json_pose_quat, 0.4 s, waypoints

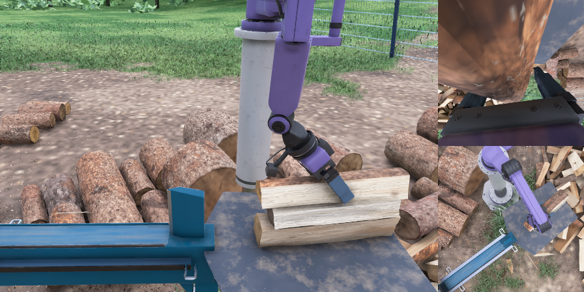R 381 133 681, 4 65 -76, -98 -14 -16, 92. Camera 988 -161 1091, -89 4 -45, 3 100 2
{"arm": {"position": [0.381, 0.133, 0.681], "rotation": [0.280, -0.726, 0.594, 0.205], "gripper": 0.092}}

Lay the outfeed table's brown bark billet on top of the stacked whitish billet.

{"arm": {"position": [0.381, 0.133, 0.691], "gripper": 0.094}}
